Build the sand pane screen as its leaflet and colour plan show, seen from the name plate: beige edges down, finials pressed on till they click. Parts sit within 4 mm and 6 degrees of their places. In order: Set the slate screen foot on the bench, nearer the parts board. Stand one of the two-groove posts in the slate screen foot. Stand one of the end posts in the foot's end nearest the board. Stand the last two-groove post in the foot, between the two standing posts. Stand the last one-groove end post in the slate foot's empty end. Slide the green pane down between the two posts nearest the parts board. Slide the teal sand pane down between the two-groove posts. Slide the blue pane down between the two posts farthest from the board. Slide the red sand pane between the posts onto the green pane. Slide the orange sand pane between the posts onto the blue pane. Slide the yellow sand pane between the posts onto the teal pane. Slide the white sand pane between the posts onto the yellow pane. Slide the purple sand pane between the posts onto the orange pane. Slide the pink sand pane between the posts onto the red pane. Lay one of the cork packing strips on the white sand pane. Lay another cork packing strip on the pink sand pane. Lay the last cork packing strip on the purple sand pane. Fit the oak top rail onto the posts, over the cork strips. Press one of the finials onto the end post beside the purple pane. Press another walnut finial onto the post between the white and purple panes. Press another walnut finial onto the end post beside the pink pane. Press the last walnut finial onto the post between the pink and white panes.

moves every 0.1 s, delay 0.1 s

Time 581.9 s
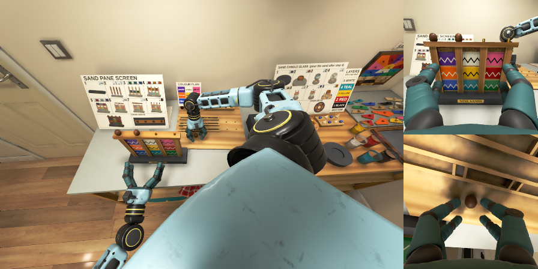C555 R494657354505598480597500524033t518475631i519524631m481525631r481475631e557574339 L445627299502491600600500499110t519563631i519437631m481437631r481563631e418604178 E451555

Rt500505500i500495500m500495500r500504500
Rt500505500i500495500m500495500r500504500
Rt500505500i500495500m500495500r500504500
Rt500505500i500495500m500495500r500504500
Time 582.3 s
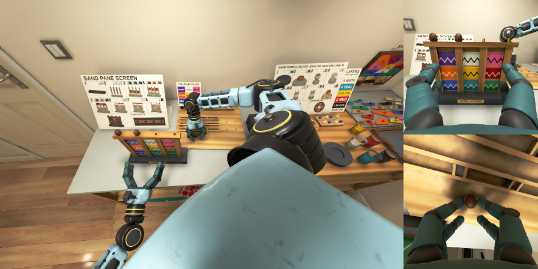C555 R494657354505598480597500524020t518482631i519518631m481518631r481480631e557574339 L445627299502491600600500498110t519563631i519437631m481437631r481563631e418604178 E451555

Rt500500499i500500499m500495500r500504500
Rt500499500m500495500r500504501
Rm500495500r500504501
Rm500495500r500505500
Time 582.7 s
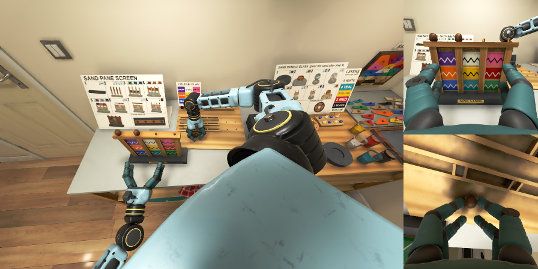C555 R494657354505598480597500524020t518482631i519519631m481513631r481485631e557574339 L445627299502491600600500498110t519563631i519437631m481437631r481563631e418604178 E451555

Ri500501501m500495500r500506500
Rm500495500r500506500
Rm500495500r500505500
R500498499r500506500
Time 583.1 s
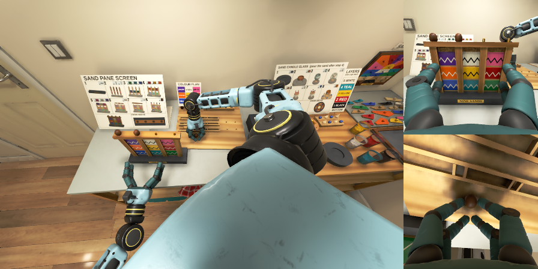C555 R494657354505598480597500524021t518482631i519520631m481507631r481491631e557574339 L445627299502491600600500498110t519563631i519437631m481437631r481563631e418604178 E451555

R500492499t500504499i500495498m500496498r500504498
R500484498t500508498i500489497m500491496r500509496
R496474497500501500500t500506500i500494500m500498500r500503500
R490465496500503500500t500501500i500498500m500497499r500504499
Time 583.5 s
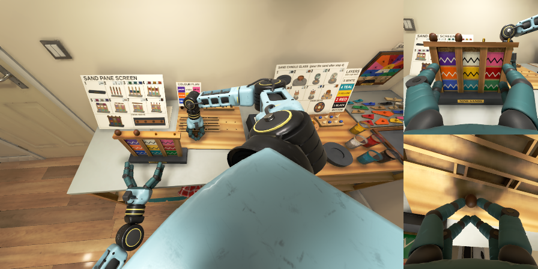C555 R494655354505598480597500524016t518485631i519517631m481505631r481493631e558574339 L445627299502491600600500498110t519563631i519437631m481437631r481563631e418604178 E451555

R478456493500507500500t500504498i500493497m500492496r500509496
R467449491500510500500t500505497i500490496m500490495r500510495
R457442489500513500500t500507497i500489496m500489495r500511495
R451436487500515500500
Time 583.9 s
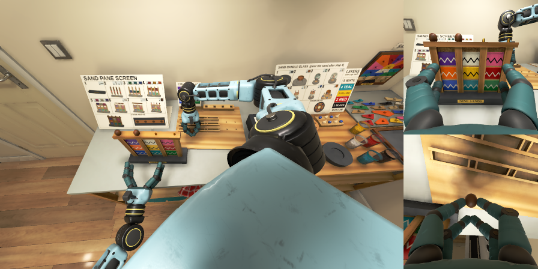C555 R487641352503598480599500517016t518485631i519517631m481506631r481494631e557571340 L445627299501491600600500499110t519563631i519437631m481437631r481563631e418604178 E451555

R451433483499516500500t500506498
R454431477499517500500
R459431469499517500500
R462433462500517500500e467489507
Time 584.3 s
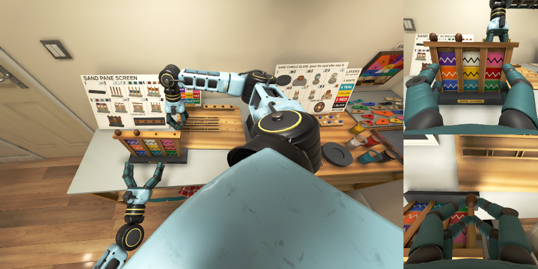C555 R472620347500598479600500499015t518485631i519517631m481505631r481494631e548570343 L445627299501491600600500499110t519563631i519437631m481437631r481563631e418604178 E451555

R465443455500516500500
R466456451500515499500
R471473453499513500500i500498499r500511495
R501501500500500500500t500500502i500502503m500499500r500502500
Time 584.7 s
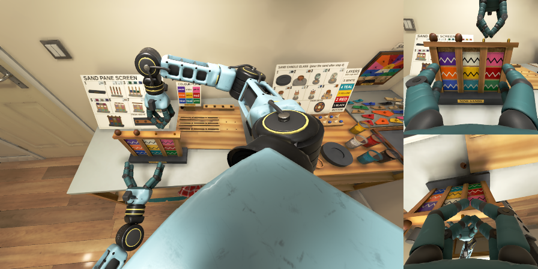C555 R460603334496598480598500482001t518491629i519508628m481505631r481494631e538567345 L445627299501491600600500499110t519563631i519437631m481437631r481563631e418604178 E451555

Ri500502503
Rt500501502i500501503
Rt500503501i500498501
R502500501t500504500i500496500
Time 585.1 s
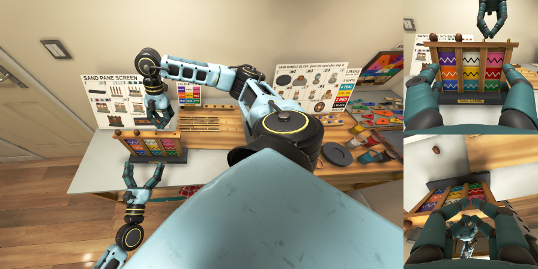C555 R461604336496598480599500483002t518491631i519509631m481507632r481493632e538567344 L445627299502491600600500498110t519563631i519437631m481437631r481563631e418604177 E451555

R500499499t500504500i500495500
Rt500503499i500496498m500493497r500507497
Rt500506497i500491496m500488495r500512494
Rt500506497
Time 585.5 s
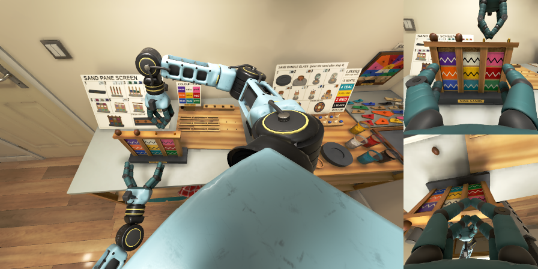C555 R462604336497598480599500484000t518494631i519507631m481506632r481494632e539567345 L445627299502491600600500498110t519563631i519437631m481437631r481563631e418604178 E451555

Rm500489495
hold
hold
hold
Rt500502498i500494497m500492496r500508496
